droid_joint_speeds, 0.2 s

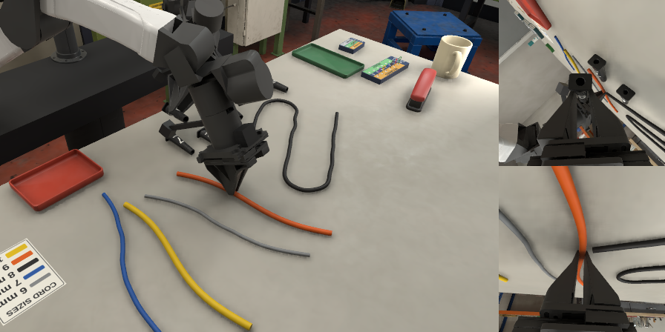R joints 20 57 47 48 98 16, 602 -115 14, 49 2 -87, -3 100 1, 8. L joints 35 21 129 -35 70 48, 401 -49 57, 50 -78 -39, 28 57 -77, 17. Camera 914 -521 497, -43 63 -64, 79 61 6

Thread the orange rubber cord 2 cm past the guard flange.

[0.04, -0.09, -0.04, 0.24, 0.00, 0.03, 1.00, 0.00, 0.00, 0.00, 0.00, 0.00, 0.00, 0.91]
